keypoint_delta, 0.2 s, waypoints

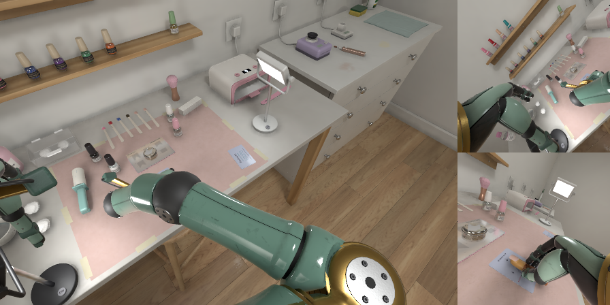R -166 573 359, -10 91 40, 79 -17 59, 10, tips 14 27 105, 18 49 106, 4 50 105. L -258 285 139, 0 100 0, 62 0 -79, 81, tips 13 10 103, 18 -89 104, 3 -89 105. Camera 591, 0 77 63, 100 0 0

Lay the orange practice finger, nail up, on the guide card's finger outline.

R500499500496500497503499502t500498500i500502500m500502500 L500500500500500500500500500
